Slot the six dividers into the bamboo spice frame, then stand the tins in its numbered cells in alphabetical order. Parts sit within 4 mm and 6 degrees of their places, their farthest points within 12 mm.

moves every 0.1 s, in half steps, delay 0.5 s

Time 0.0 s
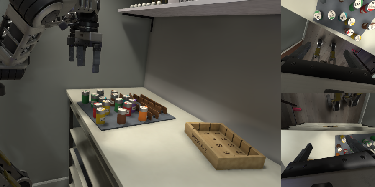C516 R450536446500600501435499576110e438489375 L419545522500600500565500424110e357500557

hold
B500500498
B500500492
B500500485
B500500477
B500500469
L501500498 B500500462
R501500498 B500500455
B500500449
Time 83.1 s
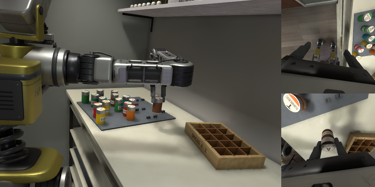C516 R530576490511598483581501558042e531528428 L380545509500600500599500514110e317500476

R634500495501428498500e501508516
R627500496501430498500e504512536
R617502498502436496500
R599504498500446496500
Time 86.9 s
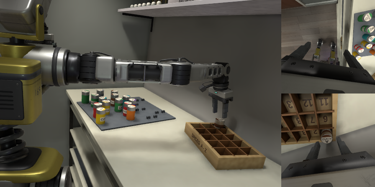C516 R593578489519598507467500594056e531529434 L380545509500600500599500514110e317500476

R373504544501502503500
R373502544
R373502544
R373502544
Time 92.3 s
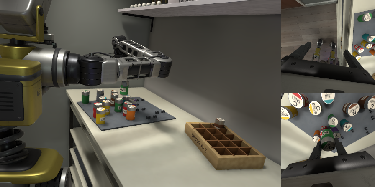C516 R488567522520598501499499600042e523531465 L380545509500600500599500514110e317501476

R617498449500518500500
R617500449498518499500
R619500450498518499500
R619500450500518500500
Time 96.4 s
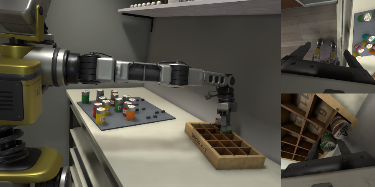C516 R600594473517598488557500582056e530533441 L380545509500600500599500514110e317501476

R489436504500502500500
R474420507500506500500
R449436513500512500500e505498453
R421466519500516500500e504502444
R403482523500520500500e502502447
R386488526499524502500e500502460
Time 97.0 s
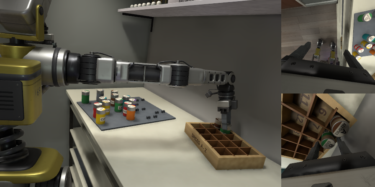C516 R600589474517598488557500582056e530532439 L380545509500600500599500514110e317501476

R376492530499526502500e499506470
R370494531499526502500
R369496530499526502500
R369500529499526502500
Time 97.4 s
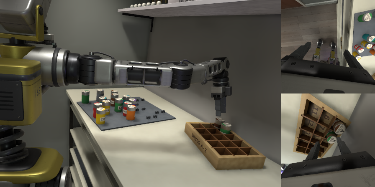C516 R587577477517598487564499577056e531532428 L380545509500600500599500514110e317501476

R369502529501526503500
R368502528500526504500
R369502526498528504500
R369504526499528502500
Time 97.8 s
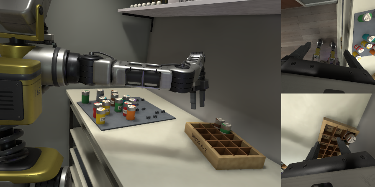C516 R560574484514598484577499563056e531532424 L380545509500600500599500514110e317501476

R367504525499526502500
R367502525499526502500
R368502523499526502500
R368504523499526502500
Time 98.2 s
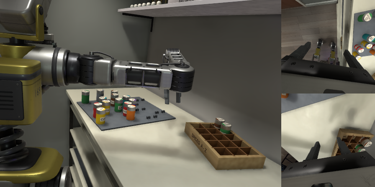C516 R532574490511598482588499547056e531532429 L380545509500600500599500514110e317501476

R369508522499526502500
R369512522499526502500e471498590 Le500500500
R369516520499526502500
R375520518501526503500
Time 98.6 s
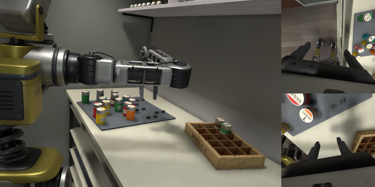C516 R504574495507598480596499529056e530532443 L380545509500600500599500514110e317501476

R387528515499522502500
R411532513499518502500
R435534510501514503500
R464530504
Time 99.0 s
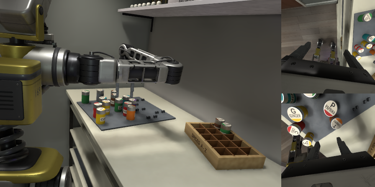C516 R476576500503598479600499510056e524532463 L380545509500600500599500514110e317501476

R486520502500504500500
R496510500
hold
hold
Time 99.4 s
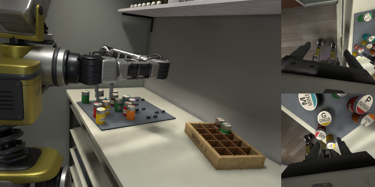C516 R453582503499598479600499494056e515535478 L380545509500600500599500514110e317501476

R503520504500498500500
R504542504500496500500
R504544502
R502534501
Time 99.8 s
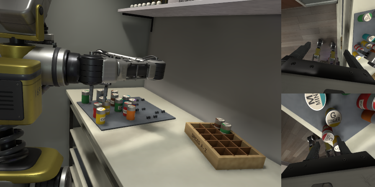C516 R450586504499598479600499491056e513536479 L380545509500600500599500514110e317501476

R500518500
R499506502
hold
hold
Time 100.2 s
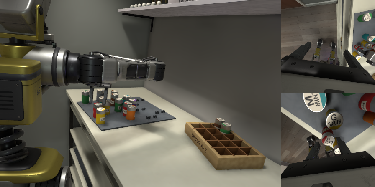C516 R450592504499598479600500493056e513538479 L380545509500600500599500514110e317501476

R501500498500500500482
hold
R500500500
hold
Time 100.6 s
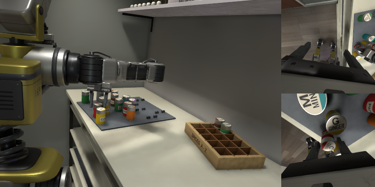C516 R451595504499598479600500493056e513539479 L380545509500600500599500514110e317501476

R500496500
R500484500500500500494
R500464500e503482499
R500430500e502470501
R504404500e503464499 Le500502500
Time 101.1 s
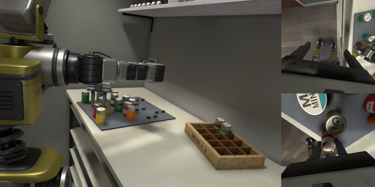C516 R451595504499598479600500493042e513539479 L380545509500600500599500514110e317501476

R531402496500494500500
R563416489500488500500
R597452481500484500500
R616484478498480499500
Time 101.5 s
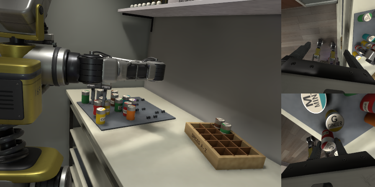C516 R451587504499598479600500493042e514535479 L380545509500600500599500514110e317500476

R624500475498478499500
R627502474500478500500
R626500471500478500500
R626500471499478497500
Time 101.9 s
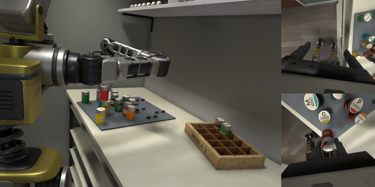C516 R464569502500598480600500501042e520530470 L380545509500600500599500514110e317501476

R624502470501478498500
R624500470500478500500
R623500468500476500500
R622502467501476498500
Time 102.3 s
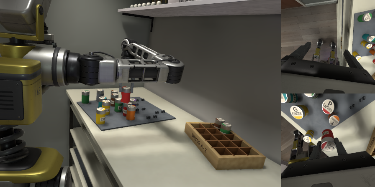C516 R491569496503598480599501517042e529532449 L380545509500600500599500514110e317501476

R623502465501478498500e495474442
R625500464499478497500e492450449
R623498463499476497500e489442459
R621498464501476498500e489454472
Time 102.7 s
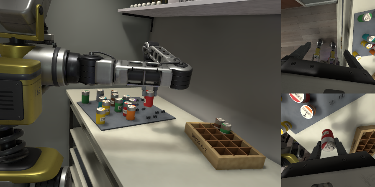C516 R519569489506598481594501534042e531532431 L380545509500600500599500514110e317501476

R623498463501478498500
R623500461501478498500
R622502458501476498500
R622502458501476498500
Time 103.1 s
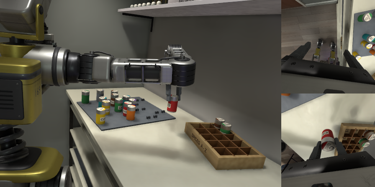C516 R546570481510598481587500549042e529523420 L380545509500600500599500514110e317501476

R617502458501478498500
R612502460501480498500
R596502465499482497500
R573506474499486497500
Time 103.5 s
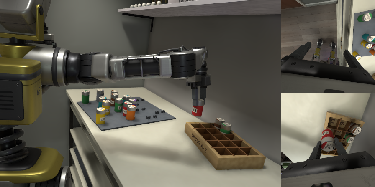C516 R572569472513598484578500563042e529519418 L380545509500600500599500514110e317501476

R548512484498490499500
R526514493
R512510499
hold
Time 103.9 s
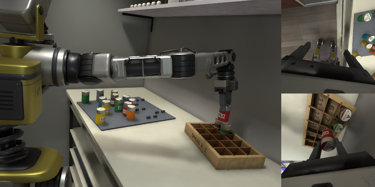C516 R594569463515598487569499573042e530521423 L380545509500600500599500514110e317501476

hold
hold
R500518500
R500538500
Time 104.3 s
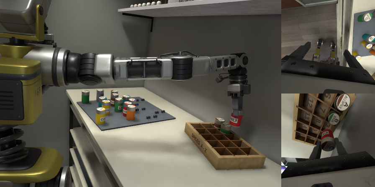C516 R603571460516598487564500577042e530524433 L380545509500600500599500514110e317501476

R500556500
R500566500
R500564500502502501500
R499554502
R500542500
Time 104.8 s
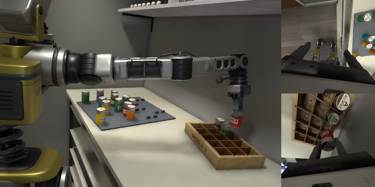C516 R603573460516598486564500577042e530525433 L380545509500600500599500514110e317501476

R500532500
R500522500
R499512502
R500504500
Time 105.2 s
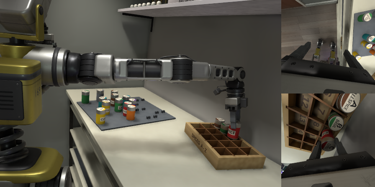C516 R603588460516598487565500576042e531528433 L380545509500600500599500514110e317501476

hold
hold
R500502500500500500513
hold
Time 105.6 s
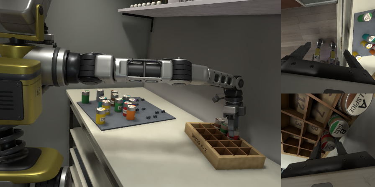C516 R603594460516598487565500576042e531529434 L380545509500600500599500514110e317501476

hold
hold
hold
hold
R500484500
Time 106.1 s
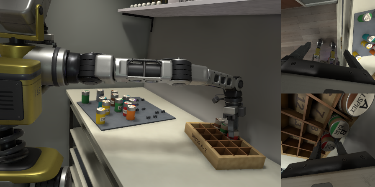C516 R603594460516598487565499576054e531529434 L380545509500600500599500514110e317501476

R497462501
R491434504500502500500e502488483
R479420514502506501500e501486480
R449434539504518504500e498484477
R416460565504530506500
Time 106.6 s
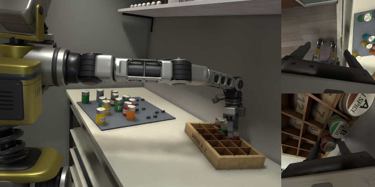C516 R603593460516598487565499576055e531529434 L380545509500600500599500514110e317501476

R398480579506536505500
R395490580508536506500
R395492580510536507500
R395496580510536507500
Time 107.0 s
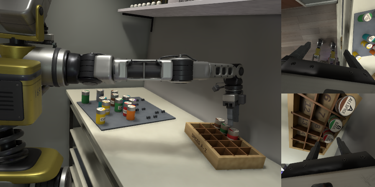C516 R599580462515598488568499574055e531526430 L380545509500600500599500514110e317501476

R395500581510538507500
R396502582510538507500
R398502583509536504500
R399500581510536503500
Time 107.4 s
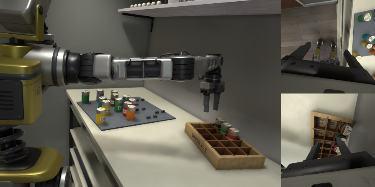C516 R575575481507599490586499551055e530524427 L380545509500600500599500514110e317501476

R398500579510536503500
R400500580510536503500
R401502582511538501500
R401502582512538499500
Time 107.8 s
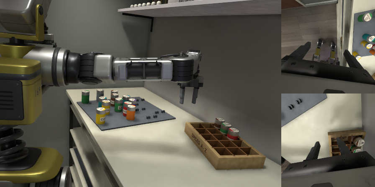C516 R552575499502600496597499525055e531526432 L380545509500600500599500514110e317501476

R402500581512536499500
R403498579512536499500
R403500579510536498500e470522583
R402500581510538498500
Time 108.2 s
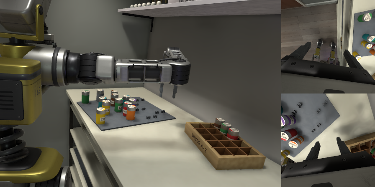C516 R530575517501600504600499498055e530531443 L380545509500600500599500514110e317501476

R402500581511538496500
R403506579511536496500
R404510580509536496500
R405514578509536496500
